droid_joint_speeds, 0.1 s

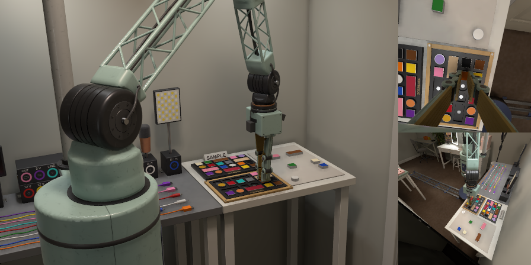R joints -31 52 110 0 18 31, 652 378 43, 0 0 -100, -1 -100 0, 16. Torso joints 226. Base. Camera -183 -1168 795, 34 88 -32, 93 -37 -4

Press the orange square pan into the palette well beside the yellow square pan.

[0.00, 0.03, 0.00, 0.00, -0.03, 0.00, 0.91, 0.000, 0.000, 0.000, 0.00]
